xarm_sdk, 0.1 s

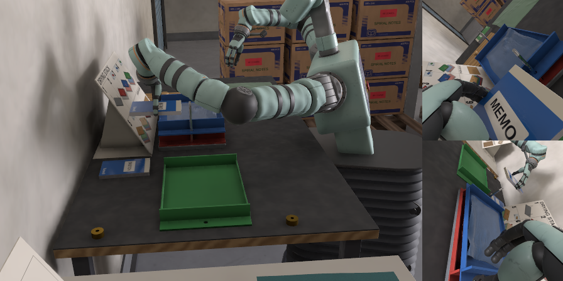R 465 -208 1018, 16 6 -99, 25 96 10, 27, tips 12 20 104, 18 59 105, 4 60 105. L 568 331 1011, 1 0 -100, -34 94 0, 81, tips 12 13 101, 18 -95 101, 4 -95 101. Base. Camera 44 1509 1444, 27 -88 -39, -96 -28 -3
right.set_servo_cartesian([465.4, -208.4, 1017.7, 174.2, 8.0, 164.5])
right.set_gripper_position(287)
right.move_thumb(12.2, 19.8, 104.4)
right.move_index(17.7, 59.4, 105.4)
right.move_middle(3.6, 59.7, 105.2)
left.set_servo_cartesian([568.0, 331.1, 1011.3, -180.0, 0.6, -160.0])
left.set_gripper_position(850)
left.move_thumb(12.4, 13.1, 101.4)
left.move_index(17.8, -94.7, 100.5)
left.move_middle(3.6, -95.0, 101.2)
base.move(0.0, 0.0, 0.0)

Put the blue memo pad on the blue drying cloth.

right.set_servo_cartesian([465.5, -208.7, 1017.5, 174.2, 8.0, 164.5])
right.set_gripper_position(289)
right.move_thumb(12.4, 20.1, 104.5)
right.move_index(17.6, 58.7, 105.4)
right.move_middle(3.6, 59.8, 105.2)
left.set_servo_cartesian([552.6, 307.0, 1026.8, -179.8, 0.3, -160.1])
left.move_thumb(12.0, -4.1, 104.4)
left.move_index(16.9, -77.4, 105.2)
left.move_middle(3.7, -88.3, 102.3)
base.move(-0.1, 0.0, 0.0)
